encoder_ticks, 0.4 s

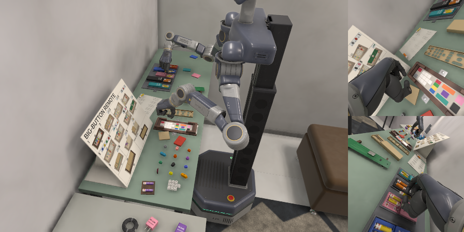R joints 58 49 -52 68 80 -104 -91, 474 -325 53, 0 10 -100, 1 100 10, 0, tips 18 35 106, 19 55 108, 6 44 65, -10 42 58, -22 41 52. L joints 98 60 -110 132 45 -60 17, 368 201 94, 0 0 -100, -92 39 0, 4, tips 17 -33 106, 18 -61 108, 7 -43 74, -10 -40 66, -22 -39 59. Torso joints 576. Base. Camera 164 1177 915, 13 -76 -63, -98 -19 3
2710,2601,1460,2824,2954,867,1015,0,18,35,106,19,55,108,6,44,65,-10,42,58,-22,41,52,3161,2729,801,3550,2560,1365,2236,4,17,-33,106,18,-61,108,7,-43,74,-10,-40,66,-22,-39,59,576,0,0,2048

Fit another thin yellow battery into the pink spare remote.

2746,2602,1439,2770,2950,869,935,0,18,40,104,20,52,106,6,44,66,-11,42,58,-21,41,52,3162,2728,798,3549,2560,1367,2236,4,17,-34,106,18,-60,108,7,-43,74,-10,-40,66,-21,-39,58,577,0,0,2048
